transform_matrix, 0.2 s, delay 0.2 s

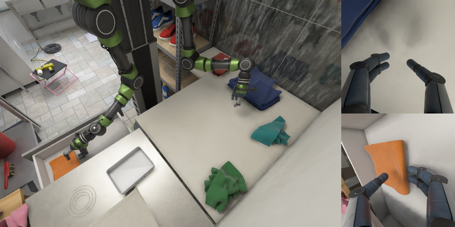R 142 -647 802, -2 -63 -77, 3 77 -63, 42, tips 0 -30 146, 12 29 147, -12 30 147. L 489 314 922, 0 0 -100, 71 -71 0, 37, tips 0 27 146, 12 -26 147, -12 -26 146. Base. Camera 757 -376 1710, -46 33 -82, 61 80 -2
right matrix: -0.999 0.032 -0.021 0.142 0.038 0.772 -0.634 -0.647 -0.004 -0.635 -0.773 0.802; gripper: 0.042; thumb: 0.000 -0.030 0.146; index: 0.012 0.029 0.147; middle: -0.012 0.030 0.147
left matrix: 0.707 0.708 -0.002 0.489 0.708 -0.707 -0.003 0.314 -0.004 0.001 -1.000 0.922; gripper: 0.037; thumb: 0.000 0.027 0.146; index: 0.012 -0.026 0.147; middle: -0.012 -0.026 0.146
base: 0.000 0.000 0.000

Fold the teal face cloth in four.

right matrix: -0.999 0.030 -0.023 0.142 0.037 0.784 -0.619 -0.607 0.000 -0.620 -0.785 0.810; thumb: 0.000 -0.031 0.145
left matrix: 0.707 0.707 -0.003 0.489 0.707 -0.707 -0.004 0.314 -0.005 0.001 -1.000 0.922; index: 0.012 -0.027 0.147; middle: -0.012 -0.026 0.147
